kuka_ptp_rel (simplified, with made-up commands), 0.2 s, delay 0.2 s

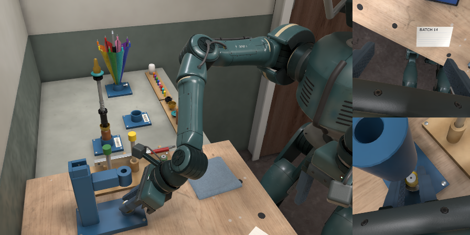R joints 102 7 -124 71 -112 75 -68, 641 -134 844, 53 -45 -72, -65 -76 -1, 20. L joints 126 46 -107 98 -64 97 -130, 443 224 1030, 0 0 -100, 0 -100 0, 110. Torso joints 287. Base. Camera 824 343 1440, -46 -68 -57, -83 55 1

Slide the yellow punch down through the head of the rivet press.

R: PTP_REL {A1 0.61, A2 -0.03, A3 0.24, A4 1.05, A5 0.23, A6 0.73, A7 0.56}
R: GRIP(30.1)
L: PTP_REL {A1 0.01, A2 0.04, A3 0.00, A4 0.05, A5 0.00, A6 -0.01, A7 0.02}
